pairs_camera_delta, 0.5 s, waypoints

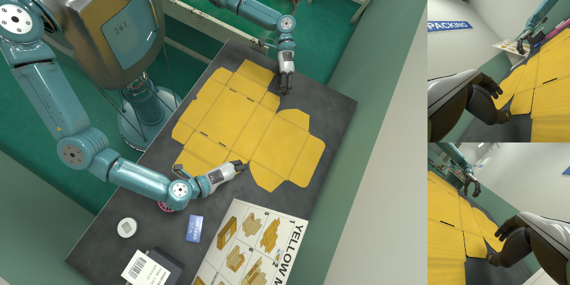R 67 95 746, 45 7 89, 79 -49 -36, 40, tips 15 19 124, 21 75 125, 4 74 125. L 259 -207 858, 0 78 63, -8 -63 77, 40, tips 15 -19 124, 21 -75 125, 4 -74 125. Base. Camera 1581, 4 -33 -94

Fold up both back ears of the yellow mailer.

R: position x=+1 y=+5 z=+20 rotation rx=-0.1 ry=+0.0 rz=+0.0 grip=+1 thumb thumb_x=+0 thumb_y=-1 thumb_z=+1 index index_x=+0 index_y=+0 index_z=+0 middle middle_x=+0 middle_y=+0 middle_z=+0 | L: position x=-1 y=+10 z=+18 grip=+1 thumb thumb_x=+0 thumb_y=+0 thumb_z=+0 index index_x=+0 index_y=+0 index_z=+0 middle middle_x=+0 middle_y=+0 middle_z=+0 | base forward=+0 left=+0 turn_left=+0.0
